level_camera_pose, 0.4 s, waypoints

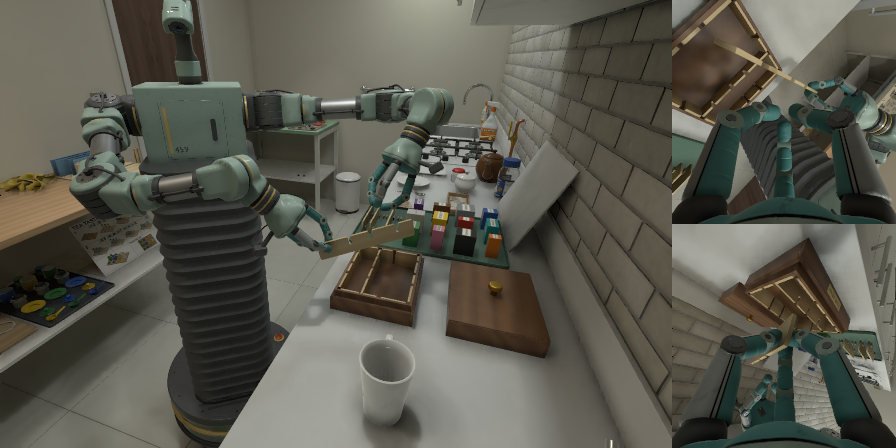R -18 371 650, 73 68 10, -12 -1 99, 0, tips 0 -10 146, 6 4 145, -4 4 145. L 100 294 707, -46 83 -33, -26 -48 -84, 12, tips 0 15 145, 11 -7 144, -12 -7 144. Base. Camera 533, 1 44 90, 100 -1 0
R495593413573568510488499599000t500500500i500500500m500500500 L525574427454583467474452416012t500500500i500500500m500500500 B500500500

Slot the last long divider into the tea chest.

R493592412556582507488499599038t500529479i467480468m531480467 L524575423469592476487470405020t500503502i504498503m496498503
